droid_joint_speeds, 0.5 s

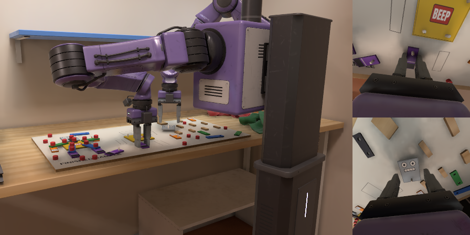R joints 137 -14 26 102 -4 -41 -87, 450 -31 54, 0 0 -100, -67 -74 0, 64. L joints 75 68 83 138 41 96 32, 332 200 21, 1 0 -100, -19 -98 0, 25. Torso joints 717. Base. Camera -518 834 321, 72 -67 -19, -68 -73 1

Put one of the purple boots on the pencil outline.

[-0.07, -0.02, -0.03, -0.04, -0.02, 0.03, -0.01, 0.32, 0.00, 0.00, 0.00, 0.00, 0.01, 0.00, 0.00, 0.58, 0.000, 0.000, 0.000, 0.000]
